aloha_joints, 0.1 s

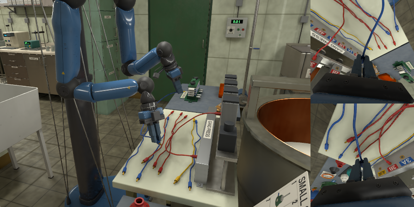R joints -16 -15 115 -18 -86 53, 394 -197 113, 29 -23 -93, 61 79 -1, 11. L joints -30 -3 125 -21 -111 55, 414 111 229, 31 22 -93, -58 82 0, 11. Torso joints 801. Base. Camera 646 -945 584, -30 88 -37, 95 32 0
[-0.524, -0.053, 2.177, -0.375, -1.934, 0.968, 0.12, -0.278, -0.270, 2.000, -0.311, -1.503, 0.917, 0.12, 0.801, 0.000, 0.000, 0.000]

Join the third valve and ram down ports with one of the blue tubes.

[-0.530, 0.051, 2.138, -0.341, -1.949, 0.831, 0.00, -0.307, -0.220, 1.967, -0.274, -1.483, 0.801, 0.00, 0.801, 0.000, 0.000, 0.000]
